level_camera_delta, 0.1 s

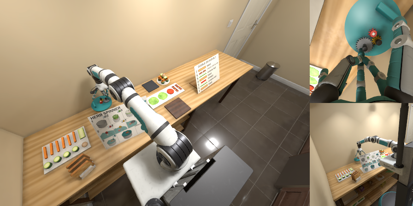R -432 723 659, 0 100 0, -20 0 98, 0, tips 0 -4 146, 102 -33 138, 6 5 148, -6 4 150, -103 -34 137. Base. Camera 1739, 0 79 62, 100 0 0

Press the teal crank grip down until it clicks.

R500500500500500500502t500512493i498500501m489489491r512487491l502501501 B500500500
